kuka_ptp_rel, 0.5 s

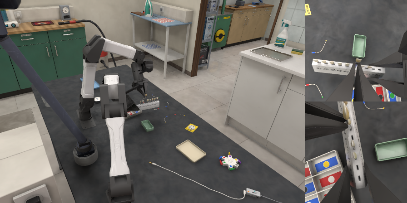R joints 75 48 55 68 120 -106, 314 161 84, 52 -1 -86, -3 -100 -1, 27. L joints -1 12 101 73 50 83, 363 163 148, -7 -65 -76, -100 7 2, 4. Camera -62 -728 727, 40 75 -53, 89 -45 3

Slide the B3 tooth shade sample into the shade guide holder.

R: GRIP(21.8)
L: PTP_REL {A1 -2.27, A2 2.40, A3 2.66, A4 -1.28, A5 -6.81, A6 -4.15}
L: GRIP(3.8)
